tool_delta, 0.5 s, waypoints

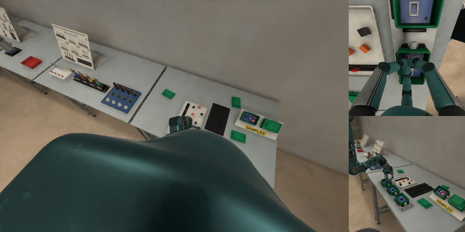R 68 806 284, 0 100 2, -81 1 -59, 0, tips 0 -7 152, 6 4 153, -5 3 150. Base. Camera 859, 0 90 43, 100 0 0

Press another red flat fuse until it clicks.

R503499485499502500527t500483500i514508499m485509502 B500500500
